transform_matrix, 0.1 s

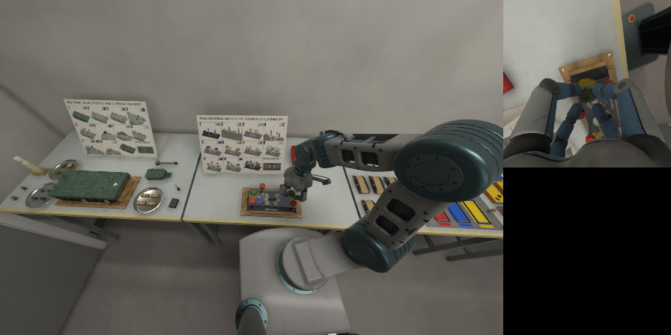R 334 -40 107, 0 0 -100, -36 93 0, 33, tips 0 -26 157, 26 0 157, 0 26 157, -26 0 157. Base. Camera 12 158 754, 58 -4 -82, -7 -100 0
matrix: -0.933 -0.361 0.001 0.334 -0.361 0.933 0.002 -0.040 -0.002 0.002 -1.000 0.107; gripper: 0.033; thumb: 0.000 -0.026 0.157; index: 0.026 0.000 0.157; middle: 0.000 0.026 0.157; ring: -0.026 0.000 0.157
base: 0.000 0.000 0.000

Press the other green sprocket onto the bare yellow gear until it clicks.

matrix: -0.933 -0.361 -0.001 0.333 -0.361 0.933 0.002 -0.040 0.000 0.002 -1.000 0.110; gripper: 0.025; thumb: 0.000 -0.022 0.157; index: 0.022 0.000 0.157; middle: 0.000 0.022 0.157; ring: -0.022 0.000 0.157
